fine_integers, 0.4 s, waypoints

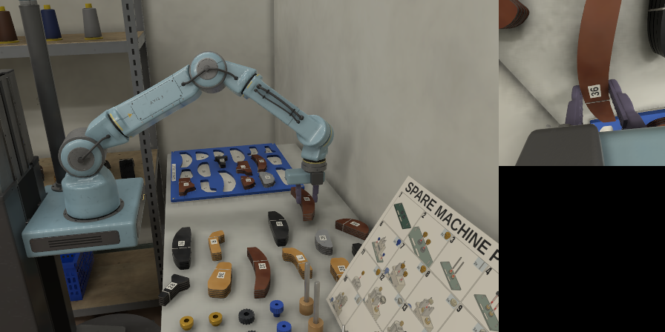R 680 -106 827, -1 0 -100, -100 5 1, 35. Base. Camera 350 -1164 1367, 13 92 -37, 99 -15 -3
68049,-10564,82684,21622,-22754,-107,3500,0,0,0

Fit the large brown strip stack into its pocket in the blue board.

65025,-6609,85551,21665,-22718,-117,2701,0,-5,0
